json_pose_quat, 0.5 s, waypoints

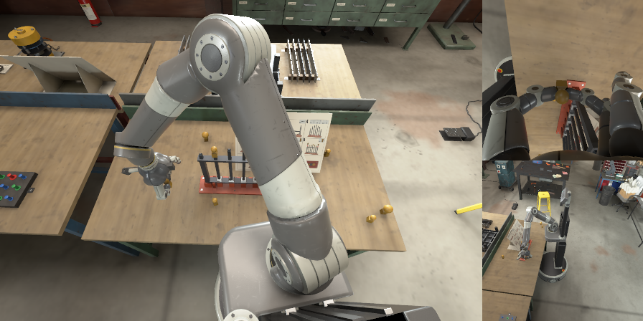R 420 355 201, 7 -6 -100, 99 -10 7, 12, tips 0 -21 158, 30 103 174, 0 15 160, -30 95 176. Base. Head -10 58. Camera 9 145 957, 52 -9 -85, -17 -98 0
{"arm": {"position": [0.420, 0.355, 0.201], "rotation": [0.045, 0.743, 0.668, 0.005], "gripper": 0.012, "thumb": [0.000, -0.021, 0.158], "index": [0.030, 0.103, 0.174], "middle": [0.000, 0.015, 0.160], "ring": [-0.030, 0.095, 0.176]}, "base": [0.000, 0.000, 0.000], "head": [-0.176, 1.014]}

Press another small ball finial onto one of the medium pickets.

{"arm": {"position": [0.460, 0.255, 0.304], "rotation": [0.050, 0.754, 0.655, -0.011], "gripper": 0.000, "thumb": [0.000, -0.006, 0.149], "index": [0.030, 0.108, 0.170], "middle": [0.000, -0.009, 0.145], "ring": [-0.030, 0.094, 0.176]}}
